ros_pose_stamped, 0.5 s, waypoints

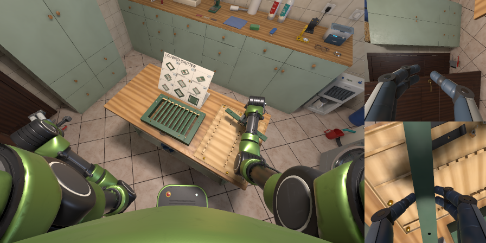R 579 -403 105, -11 12 -99, -69 71 16, 33, tips 0 -26 145, 12 25 147, -12 25 146. L 391 589 422, 64 72 -26, -20 -17 -96, 20, tips 0 19 146, 12 -18 147, -12 -18 147. Base. Camera 100 1 931, 49 1 -87, 2 -100 0
right_pose: {position: {x: 0.5787, y: -0.4029, z: 0.1049}, orientation: {x: 0.375, y: -0.923, z: -0.077, w: 0.031}}
right_gripper: {position: 0.0332}
right_thumb: {thumb_x: 0.0000, thumb_y: -0.0255, thumb_z: 0.1450}
right_index: {index_x: 0.0115, index_y: 0.0247, index_z: 0.1468}
right_middle: {middle_x: -0.0115, middle_y: 0.0248, middle_z: 0.1464}
left_pose: {position: {x: 0.3910, y: 0.5893, z: 0.4224}, orientation: {x: -0.736, y: 0.298, z: -0.205, w: 0.573}}
left_gripper: {position: 0.0201}
left_thumb: {thumb_x: 0.0000, thumb_y: 0.0189, thumb_z: 0.1457}
left_index: {index_x: 0.0115, index_y: -0.0183, index_z: 0.1471}
left_middle: {middle_x: -0.0115, middle_y: -0.0183, middle_z: 0.1471}
base: {forward: 0.0000, left: 0.0000, turn_left: 0.000}

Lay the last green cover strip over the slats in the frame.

right_pose: {position: {x: 0.5321, y: -0.3861, z: 0.1067}, orientation: {x: 0.375, y: -0.923, z: -0.077, w: 0.032}}
right_gripper: {position: 0.0182}
right_thumb: {thumb_x: 0.0000, thumb_y: -0.0145, thumb_z: 0.1421}
right_index: {index_x: 0.0115, index_y: 0.0154, index_z: 0.1445}
right_middle: {middle_x: -0.0115, middle_y: 0.0158, middle_z: 0.1444}
left_pose: {position: {x: 0.3908, y: 0.5893, z: 0.4225}, orientation: {x: -0.736, y: 0.298, z: -0.205, w: 0.573}}
left_gripper: {position: 0.0200}
left_thumb: {thumb_x: 0.0000, thumb_y: 0.0188, thumb_z: 0.1457}
left_index: {index_x: 0.0115, index_y: -0.0182, index_z: 0.1471}
left_middle: {middle_x: -0.0115, middle_y: -0.0182, middle_z: 0.1471}
base: {forward: -0.0001, left: -0.0002, turn_left: 0.000}
